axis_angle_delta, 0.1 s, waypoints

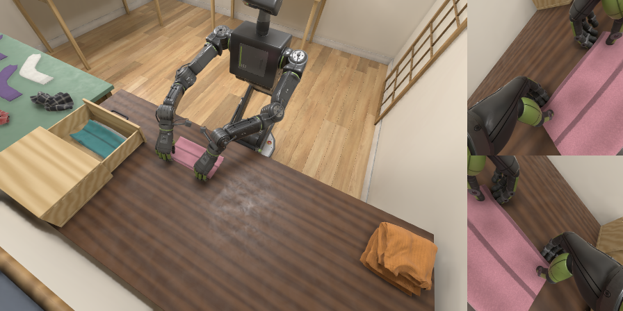R 693 -122 16, -8 -3 -100, 95 31 -9, 21, tips 16 28 124, 21 66 125, 4 63 125, -13 64 122, -28 65 109. L 693 69 16, -7 3 -100, -95 32 7, 19, tips 15 -30 125, 21 -66 125, 4 -63 125, -13 -64 122, -27 -66 109. Base. Camera 1072 392 886, -51 -24 -83, -49 87 5

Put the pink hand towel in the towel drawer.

right position: -0.4 -0.2 -0.1; rotation: -0.85 -0.18 -0.50 0.9; gripper: 1.1; thumb: -0.1 0.5 0.0; index: 0.0 -0.6 0.0; middle: 0.0 -0.8 0.0; ring: 0.0 -0.7 0.0; little: 0.0 -0.8 0.0
left position: -0.5 0.2 -0.2; rotation: 0.46 0.89 -0.01 1.3; gripper: 0.8; thumb: 0.0 -0.6 0.0; index: 0.0 0.6 0.0; middle: 0.0 0.7 0.0; ring: 0.0 0.7 0.0; little: 0.0 0.8 0.0
base: 0.0 0.0 0.0
